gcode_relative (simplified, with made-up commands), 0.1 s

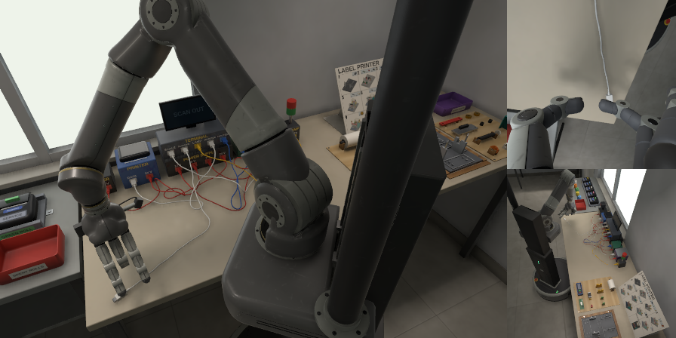R 508 46 86, -6 4 -100, -78 62 7, 23, tips 0 -24 158, 30 124 157, 0 22 160, -30 124 157. Base. Camera -9 457 816, 24 -74 -63, -96 -29 -2

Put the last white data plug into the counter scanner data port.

G91 G1 X-7.8 Y13.1 Z-7.5 A0.7 B0.8 C3.2 S23.6
